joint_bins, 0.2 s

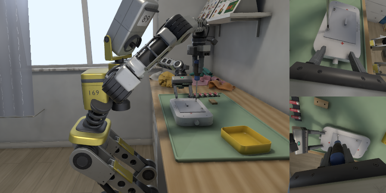R joints 133 -2 -108 67 137 -91 35, 415 58 215, 0 0 -100, 47 -88 0, 29. L joints 111 70 -115 120 135 -50 -61, 368 142 63, 0 -75 -66, -100 0 0, 70. Torso joints 232. Base. Camera 136 -999 383, 1 96 -27, 100 -2 -2

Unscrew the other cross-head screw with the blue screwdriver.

136 126 116 129 140 134 210 1 128 128 128 128 128 128 128 162 128 128 128 128
